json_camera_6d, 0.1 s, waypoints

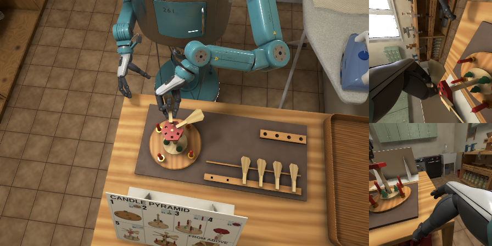R -193 -156 1066, 58 68 44, -64 72 -28, 96, tips 15 -12 123, 21 106 124, 4 106 125. L -50 -29 861, 8 92 37, 100 -9 1, 2, tips 15 -34 125, 16 -56 126, 6 -45 65. Base. Camera 1034, -3 -33 -94
{"right": {"position": [-0.193, -0.156, 1.066], "rotation": [0.506, 0.120, -0.854, -0.638, 0.719, -0.276], "gripper": 0.096, "thumb": [0.015, -0.012, 0.123], "index": [0.021, 0.106, 0.124], "middle": [0.004, 0.106, 0.125]}, "left": {"position": [-0.050, -0.029, 0.861], "rotation": [-0.045, -0.369, 0.928, 0.996, -0.090, 0.012], "gripper": 0.002, "thumb": [0.015, -0.034, 0.125], "index": [0.016, -0.056, 0.126], "middle": [0.006, -0.045, 0.065]}, "base": [0.000, 0.000, 0.000]}

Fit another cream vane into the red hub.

{"right": {"position": [-0.193, -0.156, 1.066], "rotation": [0.506, 0.120, -0.854, -0.638, 0.719, -0.276], "gripper": 0.096, "thumb": [0.015, -0.012, 0.123], "index": [0.021, 0.106, 0.124], "middle": [0.004, 0.106, 0.125]}, "left": {"position": [-0.050, -0.030, 0.860], "rotation": [-0.043, -0.365, 0.930, 0.996, -0.086, 0.012], "gripper": 0.000, "thumb": [0.016, -0.041, 0.123], "index": [0.017, -0.048, 0.124], "middle": [0.006, -0.045, 0.065]}, "base": [0.000, 0.000, 0.000]}
